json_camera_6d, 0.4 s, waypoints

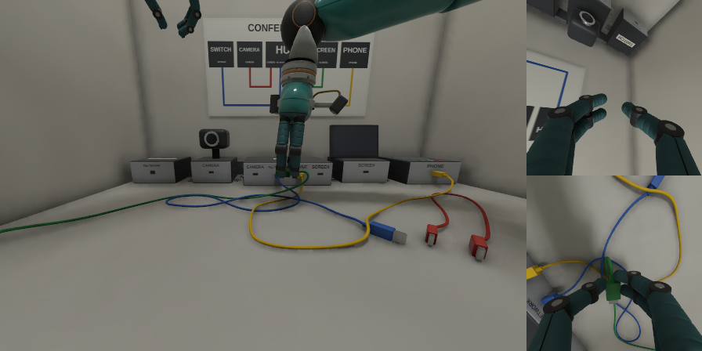R 51 -12 335, -6 98 20, -28 18 -94, 12, tips 0 -18 144, 12 7 146, -12 14 146. L -202 -339 392, -40 47 79, -86 10 -50, 20, tips 0 19 146, 12 -18 147, -12 -18 147. Base. Head -20 12. Camera 983, 0 -98 -21
{"right": {"position": [0.051, -0.012, 0.335], "rotation": [0.958, 0.113, -0.262, -0.279, 0.179, -0.943], "gripper": 0.012, "thumb": [0.000, -0.018, 0.144], "index": [0.012, 0.007, 0.146], "middle": [-0.012, 0.014, 0.146]}, "left": {"position": [-0.202, -0.339, 0.392], "rotation": [0.311, 0.878, -0.362, -0.861, 0.099, -0.499], "gripper": 0.020, "thumb": [0.000, 0.019, 0.146], "index": [0.012, -0.018, 0.147], "middle": [-0.012, -0.018, 0.147]}, "base": [0.000, 0.000, 0.000], "head": [-0.350, 0.211]}

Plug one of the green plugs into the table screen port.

{"right": {"position": [0.147, -0.019, 0.372], "rotation": [0.765, 0.184, -0.617, -0.640, 0.111, -0.760], "gripper": 0.000, "thumb": [0.000, -0.002, 0.138], "index": [0.012, -0.005, 0.140], "middle": [-0.012, 0.001, 0.140]}, "left": {"position": [-0.202, -0.340, 0.392], "rotation": [0.311, 0.879, -0.362, -0.860, 0.099, -0.500], "gripper": 0.020, "thumb": [0.000, 0.019, 0.146], "index": [0.012, -0.018, 0.147], "middle": [-0.012, -0.018, 0.147]}, "base": [0.000, 0.000, 0.000], "head": [-0.349, 0.211]}
